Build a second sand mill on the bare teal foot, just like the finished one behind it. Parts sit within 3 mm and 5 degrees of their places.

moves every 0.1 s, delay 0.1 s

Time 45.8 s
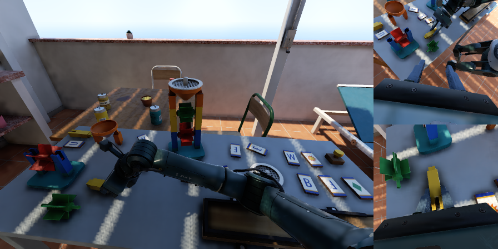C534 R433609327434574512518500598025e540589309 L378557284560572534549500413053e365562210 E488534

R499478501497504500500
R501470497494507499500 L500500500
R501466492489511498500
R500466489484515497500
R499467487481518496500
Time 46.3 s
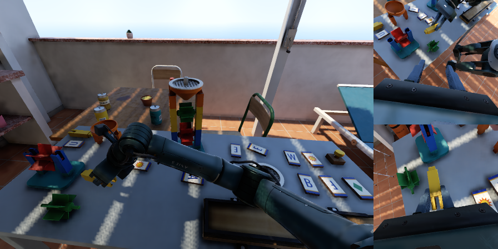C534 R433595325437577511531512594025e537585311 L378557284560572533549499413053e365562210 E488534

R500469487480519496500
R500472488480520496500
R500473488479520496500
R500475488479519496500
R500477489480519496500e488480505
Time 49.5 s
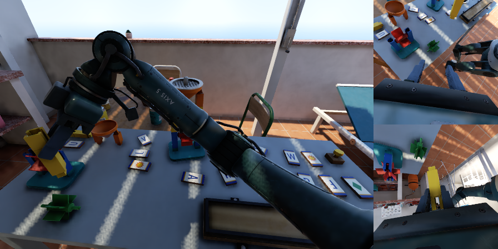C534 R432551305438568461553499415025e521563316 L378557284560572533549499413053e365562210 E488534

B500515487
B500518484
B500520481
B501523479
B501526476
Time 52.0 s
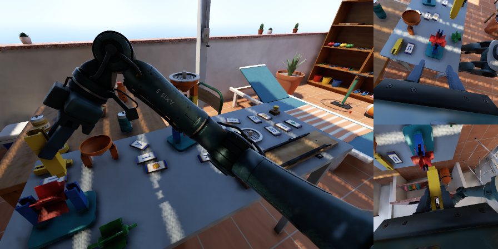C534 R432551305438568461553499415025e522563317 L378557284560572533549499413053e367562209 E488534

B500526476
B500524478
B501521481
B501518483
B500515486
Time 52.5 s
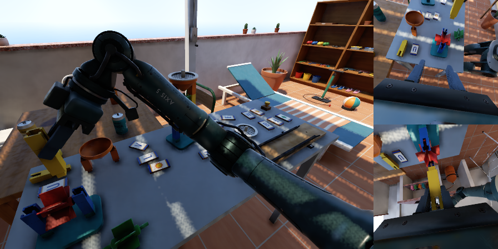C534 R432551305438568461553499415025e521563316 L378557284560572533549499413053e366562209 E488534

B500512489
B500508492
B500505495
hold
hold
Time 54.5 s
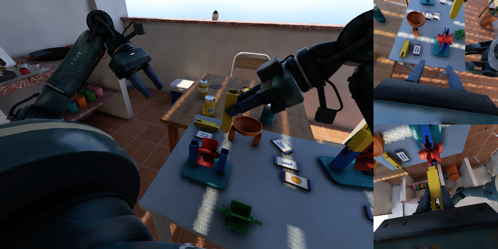C539 R521549326433568528461499408025e581561259 L474555358562572470456499410053e405561327 E543538

hold
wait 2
R501505500
R503512500
R503520499
R502526497
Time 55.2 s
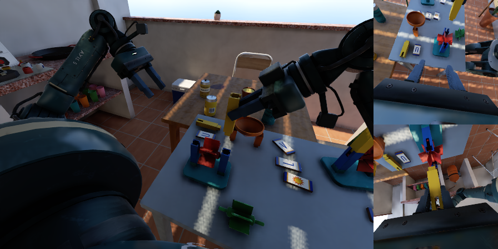C539 R523552326433568529460499408025e582562258 L475555358562572469456499410053e406561327 E543538

R501526497
R502523498
R501516499
R500510500
R500505500
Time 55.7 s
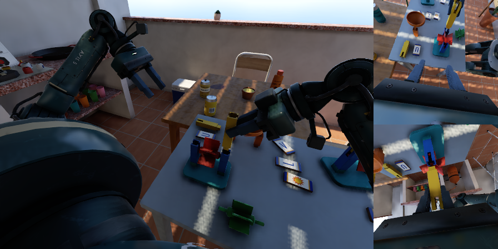C539 R523564325433568529460499408025e583571254 L475555358562572469456499410053e405561327 E543538

hold
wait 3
R501501500
R502502500500500501500
R502503500
R501504500
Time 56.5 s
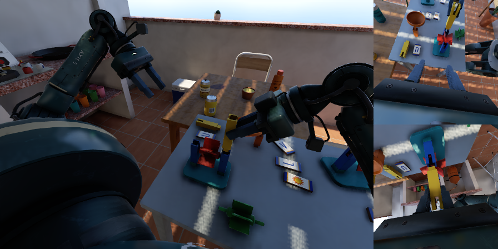C539 R523565325433568529460499408025e583572253 L475555358562572469456499410053e406561327 E543538

R500504500
R499504500
R500503500
R500504500
R500505500
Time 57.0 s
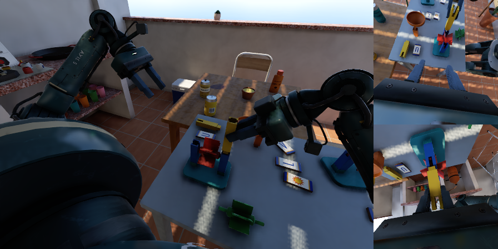C539 R524567325432568529460499408025e583573253 L475555358562572469456499410053e406561327 E543538

R500505499
R500505499
R500505500
R500504500
R500504500
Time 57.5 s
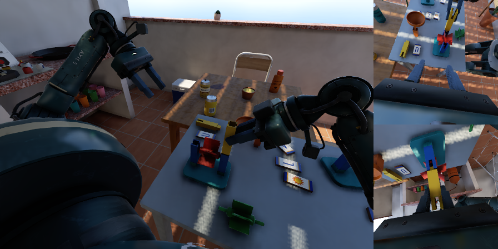C539 R524570325432568529460499408025e583575252 L475555358562572469456499410053e406561327 E543538

R500503500
R500503500500500500500
hold
hold
R500500500500500500500
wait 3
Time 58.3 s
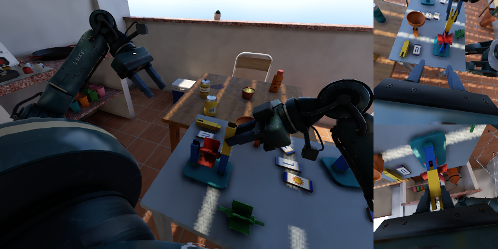C539 R524570325432567529460500408025e584575251 L475555358562572469456499410053e406561327 E543539

R500500501500500500519
hold
R500500500
hold
hold
hold
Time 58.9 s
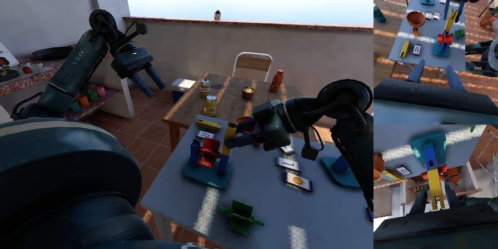C539 R524570325432567529460500408044e583575251 L475555358562572469456499410053e406561327 E543538

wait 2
R503497500 L503504503499500499500e498497499
R507492500 L507510506497500497500e496494498
R512485497 L515518512495501495500
R514480494 L521524516494501494500
R515480493500500499500 L523525518495500495500e504489507
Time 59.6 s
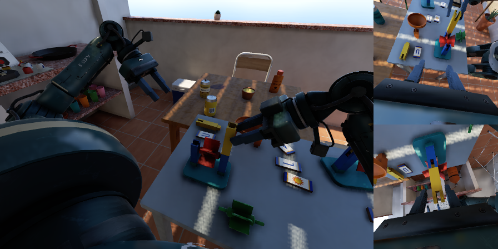C539 R527566324432567529460500408044e585573251 L479561362565567465455497411053e405558327 E543538

R514481492501499498500 L521523517497500496500e506487509
R514483492501499497497 L519521517498500496500e510493511
R520486487501497494500 L520524520498499497500e520514514
R528489481501493489500 L525529524e533531518
R535493475502490484500e527474484 L529533526500500501500
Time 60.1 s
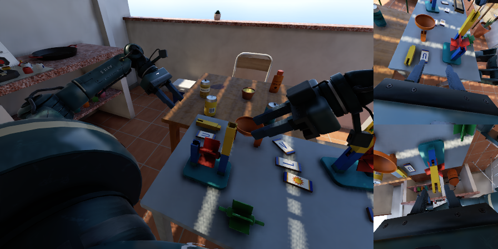C539 R537557318436572528463504407041e590567250 L491574371569561461454494411053e409556332 E543538

R541498469504488480500e536465474 L530535527502500504500
R545503465504487477493e539461465 L527535527505500505500
R546504465504486476500e534464462 L523533527507499506500
R546503466504486476495e528465461 L517527524508499507500
R546502466504486476500e524466460 L511519518507499506500
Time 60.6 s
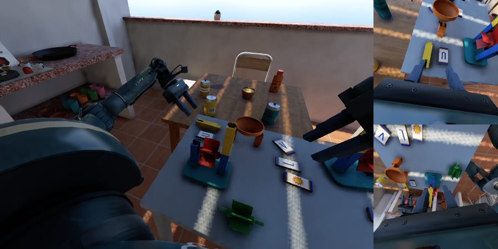C539 R559557301463590523490520403030e607550236 L505591385564568465455497411053e430568341 E543538

R547501465504486476495e520466455 L506511511
R546501466503486476500e516474455 L502505505502499501500
R546500466504486476496e512484456
R546500466504486476500
R546500467504486476497
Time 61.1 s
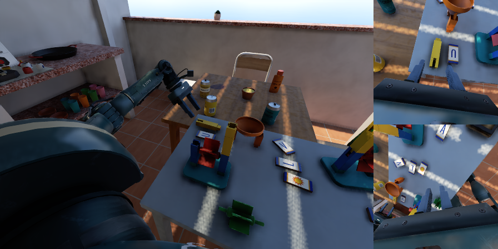C539 R581558285495597524522525406020e617536213 L508595389561573469455500411053e436569342 E543538

R546500468504486476500
R546499468504487476500
R546498468504487476500
R544498469504487477500
R540498471503487479500
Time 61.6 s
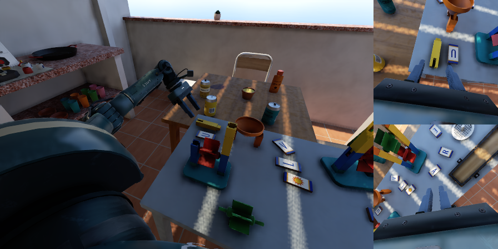C539 R608557266532587536556513418017e619537186 L508595389562573469455500410053e436569342 E543538

R533498476503489482500
R524498484502493487500
R514499491501496492500
hold
R501500499
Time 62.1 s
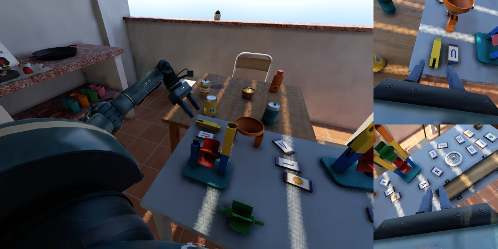C539 R621556256547576545569500428017e613540164 L508595389562573469455500410053e436569342 E543539

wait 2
L502503500
L506507498
L512513496
L517517494
L518519493
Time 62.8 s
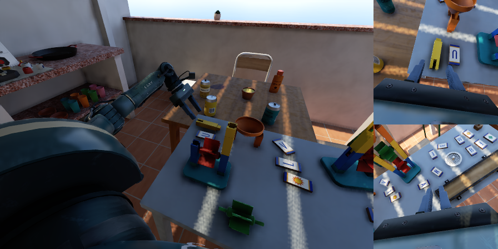C539 R621556256547576545569500428017e613540163 L510598389562573469455500410053e437570342 E543538

L517519492
L514517494500499500500
L510512496
L506507497
hold
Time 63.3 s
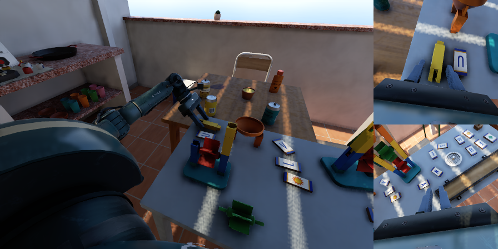C539 R621556256547576545569500428017e613540163 L518607385562573470456500410053e440575341 E543538

L501501500
hold
L500500500500500500460
L499500500500500500460
L499500500500500500460
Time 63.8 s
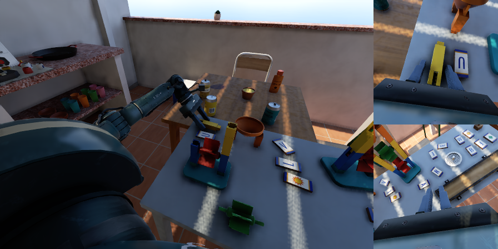C539 R621556256547576545569500428017e613540163 L519608385562573470456500410045e440575341 E543538

L500500500500500500460
hold
hold
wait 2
L500495501
L500490501
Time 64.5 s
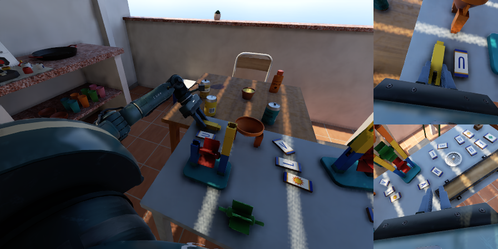C539 R621556256547576545569500428017e613540163 L519608385562573470456500410025e440575341 E543538

L501481499498497502500
L504474496495494504500
L508469493491489506500
L511468491487484508500
L513469489484481510500
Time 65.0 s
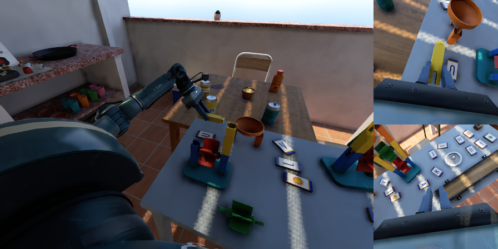C539 R621556256547576545569500428017e613540163 L521596383560574470468488406025e440571343 E543538

L514469488482479511500
L515471487482479512500
L515472487482479512500
L515472487482479511500
L514473487482478511500
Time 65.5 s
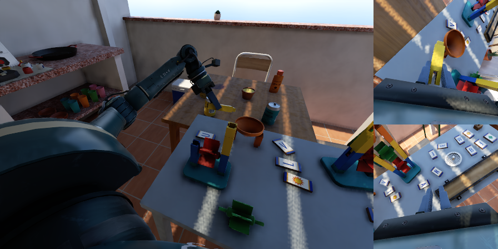C539 R621556256547576545569500428017e613540163 L528580376555577468509456411025e446566346 E543538

L515474487482478512500
L515474487482479512500
L515475486482479512500
L514476487482478511500
L515477487482478511500
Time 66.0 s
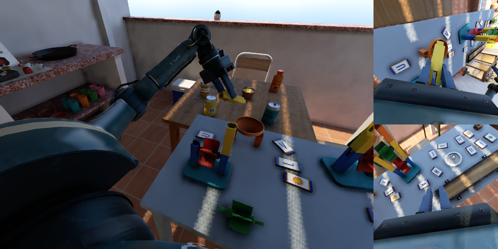C539 R621556256547576545569500428017e613540163 L535567370552577464547439436025e454560348 E543538

L515477487482479511500e513483504
L515477487482479512500
L515478487482478512500
L515480487482478512500
L515480487482479511500
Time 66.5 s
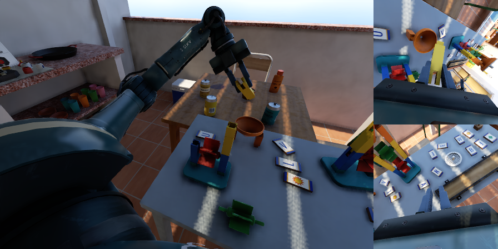C539 R621556256547576545569500428017e613540163 L544554362550576458579440487025e462552350 E543538

L515480487482479511500
L515481487482479512500
L516483487482479512500
L516483487483478511500
L516484487483478511500
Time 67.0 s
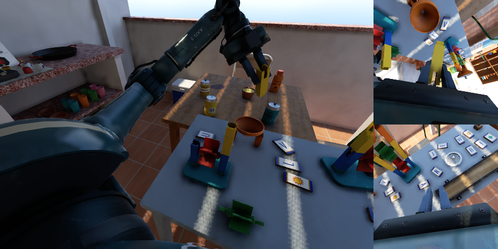C539 R621556256547576545569500428017e613540163 L552544355551572453586463535025e469547350 E543538

L515484487482479511500
L515487489483480511500
L513489490485482510500
L509492492489487507500
L506495495493492504500
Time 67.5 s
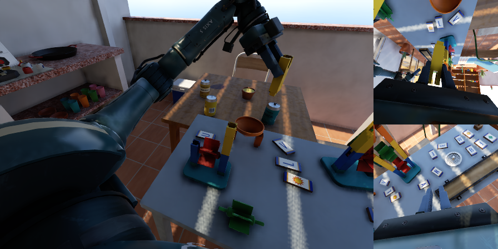C539 R621556256547576545569500428017e613540164 L559537349554569451571494570025e474543349 E543538

L503497498497496502500
hold
hold
hold
B497499504
B488497517
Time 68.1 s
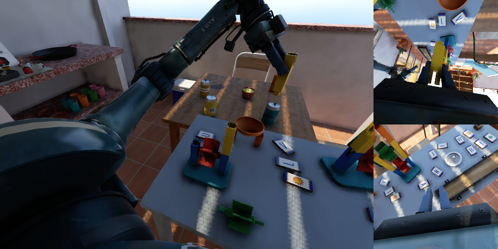C539 R621556256547576545569500428017e613540163 L560536348554568451568499574025e475543349 E543538

B475494535
B463491551
B455488561
B452487566
B453487565
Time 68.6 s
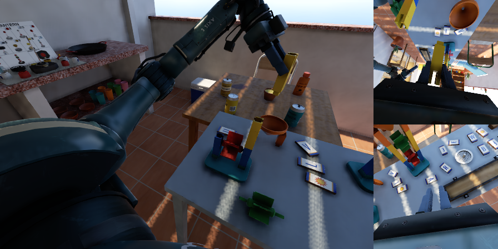C539 R621556256547576545569500428017e613540163 L560536348554568451568499574025e475543349 E543539

B458489558
B468492545
B480495528
L502502501499500501500
hold
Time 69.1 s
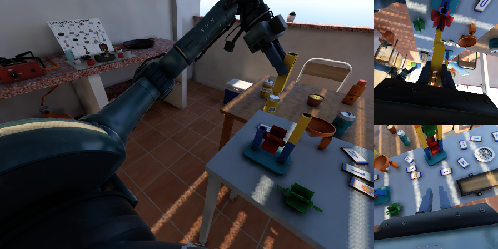C539 R621556256547576545569500428017e613540164 L560536348555568451567499574025e475543349 E543538

hold
hold
hold
L500499500
hold
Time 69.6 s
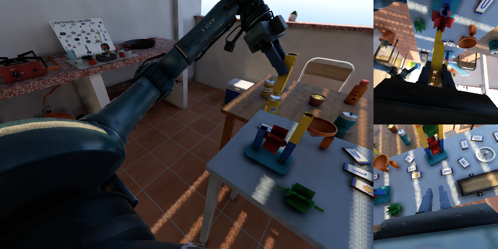C539 R621556256547576545569500428017e613540163 L560536348554568451567500574025e475543349 E543538

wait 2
E490499
E466497
E434495
E401494
E374492
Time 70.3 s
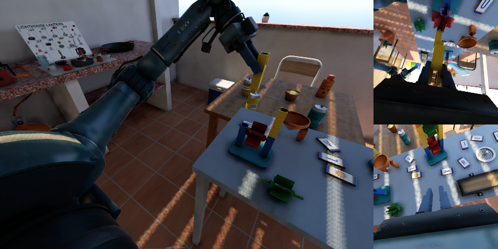C538 R615556276539576552580500440017e622541183 L541536357561568460555500584025e456543344 E534538

E357491
E352490
E359491
E379492
E409494
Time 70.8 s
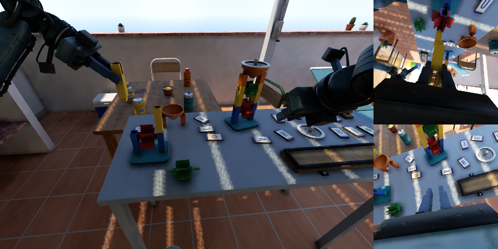C535 R553557343494576565600500509017e621541279 L444537353572568512484500599025e390544287 E492535

E445497
hold
hold
hold
hold
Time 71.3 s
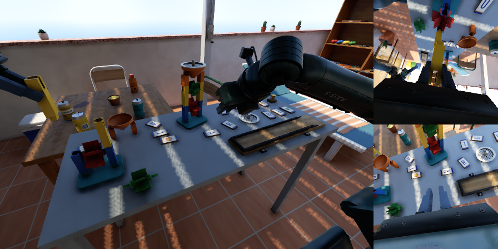C534 R523558354478576561594500534017e605542309 L415538336567568529460500592025e379544259 E477534

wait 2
L500506500
L500514500
L500527501
L500536502
L500542503
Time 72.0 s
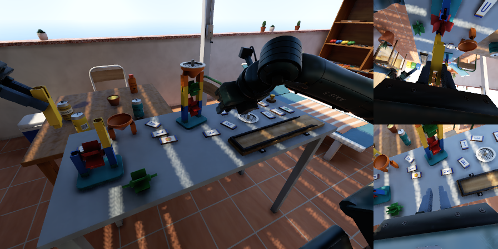C534 R523558354478576561594500534017e604542309 L415546337567568529460500592025e378548257 E477534

L500543503
L500537502
L499527501
L500516500
L500509500
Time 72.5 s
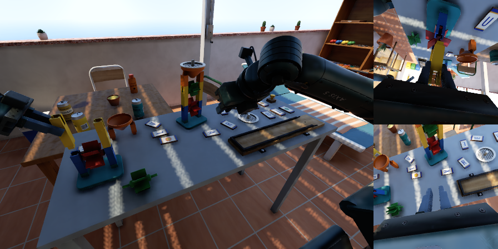C534 R523558354478576561594500534017e604542309 L415564338567568529460500592025e377558253 E477534

L500504500
hold
hold
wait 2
L500501498
L501502497500501499500
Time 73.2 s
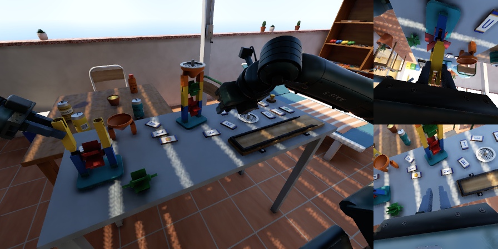C534 R523558354478576561594500534017e604542309 L415566338567568529460500592025e377559252 E477534

L501503497
L501503498
L500503498
L500504499
L500504500
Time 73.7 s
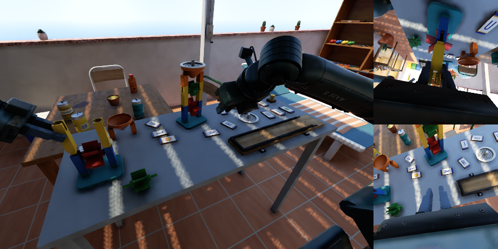C534 R523558354478576561594500534017e604542309 L415567336568567529461500592025e377560251 E477534

L500504500
L500505500
L500505500
L500505500
L500505500
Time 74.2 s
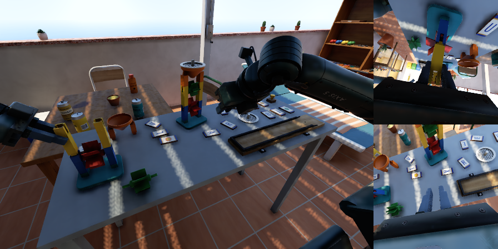C534 R523558354478576561594500534017e604542309 L415570336568567529461500592025e377562251 E477534

L500505500
L500504500
L500503500
hold
hold
L500500500
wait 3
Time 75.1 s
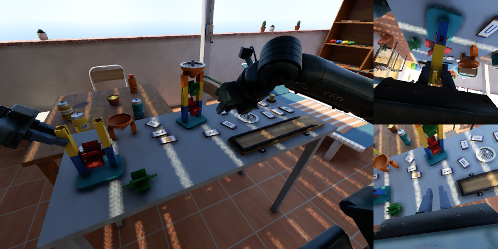C534 R523558354478576561594500534017e604542309 L415571336568567529461500592025e377562250 E477534

L500500500500500500519
hold
hold
hold
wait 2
R496502498500497499500 L498497499
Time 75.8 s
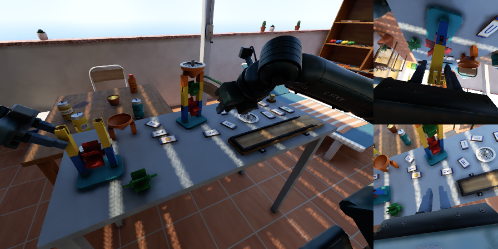C534 R523558354478576561594500534017e604542309 L415571336568567529461500592044e377562250 E477534

R491504496501493497500 L496494497
R484509493501487494500 L491488495
R477513490502482491500 L487482494
R472516487503477490500 L484476492
R469517486503475490500 L482473489
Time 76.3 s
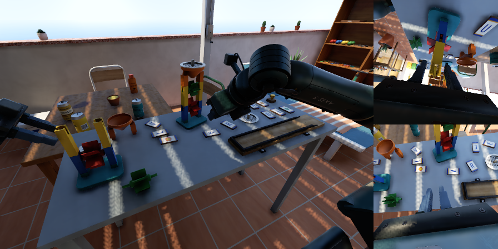C534 R515562351472577557584490553017e602543312 L411565334568567529461500592044e376560249 E477534

R469518485504474490500 L480473482
R468517485504474491500 L478475475
R468517483505474492500 L477480466
R469516483506474492500 L477484461
R469517482506474492500e483502512 L478487461
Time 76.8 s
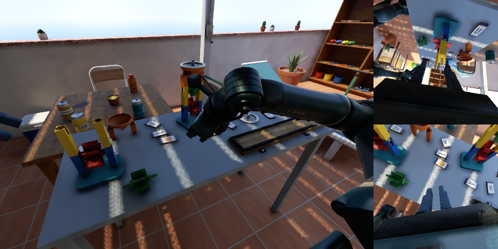C534 R498571342461579547547473584017e593546319 L399553321568568529460500592044e371554242 E477534

R469517481506474493500e482503512 L481490465e491497474
R470517480506474494500 L486493475
R470516479506474494500 L492496485
R470515479507474495500 L496497493
R471516478507474496500
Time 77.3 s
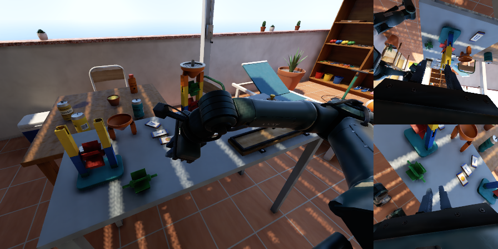C534 R482580332451580535500460591017e583549325 L392548307568568529461500592044e367553230 E477534

R474515479506476497500
R477513481506478497500
R483509486505484498500
R489505490503490499500
R495502495501495500500
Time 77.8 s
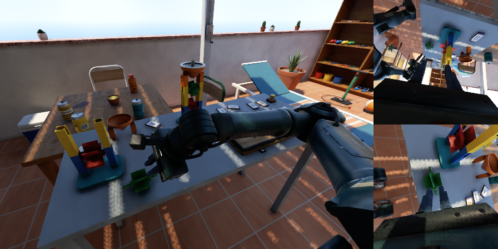C534 R470587323444579523465451580017e573553329 L391549307568568529461500592044e367553230 E477534

hold
hold
hold
R497505501
R493511502
R488519503 L500500500
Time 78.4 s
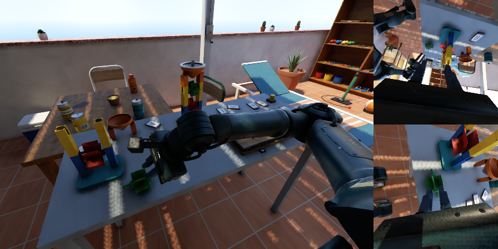C534 R469588322443579522462451579017e572554330 L391548307568568529461500592044e366553230 E477534

R485523504501500500500e487509503
R485523504
R488517504
R493511502
R496506502
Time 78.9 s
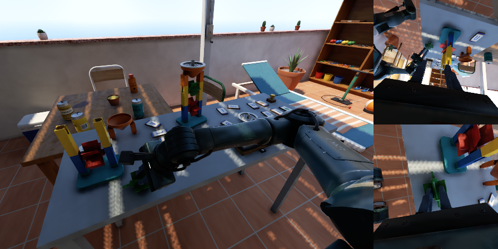C534 R462598324443579523462450578017e565558331 L391548307568568529461500592044e367553230 E477534

hold
hold
hold
R500500500500500500483
hold
hold
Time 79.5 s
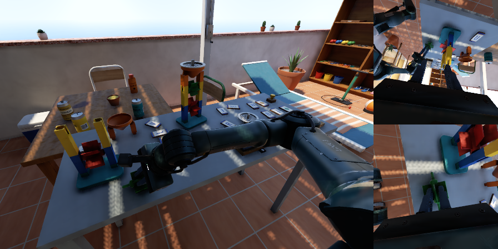C534 R461599324443579523462450578011e565559331 L391548307568568529461500592044e366553230 E477534

hold
hold
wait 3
R500495501
R499489502500501500500
R496478502501501500500
